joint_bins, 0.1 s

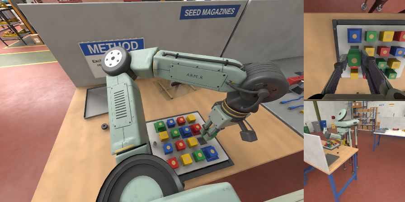R joints -8 110 66 132 -121 -93 -130, 360 -282 118, 0 0 -100, -3 100 0, 33. Torso joints 619. Base. Camera 234 -17 497, 66 -14 -74, -21 -98 0

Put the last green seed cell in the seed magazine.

128 128 129 128 129 129 128 58 128 128 128 128
